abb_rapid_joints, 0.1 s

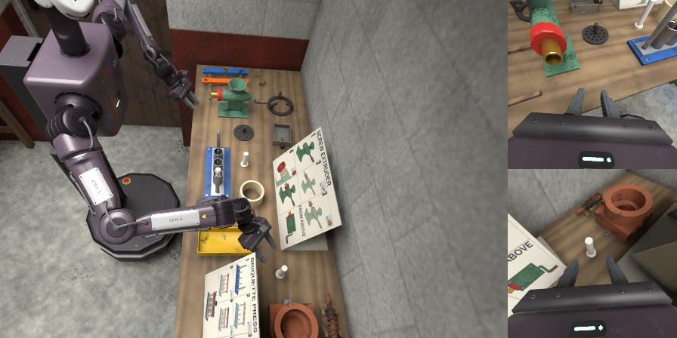R joints 44 52 -43 77 -42 -55 -71, 662 -464 130, 55 -44 -71, -64 -77 0, 52. L joints 52 98 -112 135 12 -21 -117, 358 268 77, 65 -26 -71, -38 -93 0, 31. Torso joints 759. Base. Camera 481 -789 1162, 12 54 -83, 99 -3 12
T_ROB_R: MoveAbsJ [43.6,52.3,-42.7,77.1,-42.3,-55.5,-71.1], vmax, fine, tool0;
T_ROB_R: g_MoveTo 52.1;
T_ROB_L: MoveAbsJ [52.4,98.0,-112.3,135.0,12.2,-20.8,-117.0], vmax, fine, tool0;
T_ROB_L: g_MoveTo 31.2;
Set_torso [758.8];
Set_base [0.0,0.0,0.0];

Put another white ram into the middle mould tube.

T_ROB_R: MoveAbsJ [49.5,46.7,-45.0,66.0,-38.5,-57.3,-74.5], vmax, fine, tool0;
T_ROB_L: MoveAbsJ [52.3,98.1,-112.3,135.1,12.3,-20.8,-117.1], vmax, fine, tool0;
Set_base [0.0,-0.1,0.0];
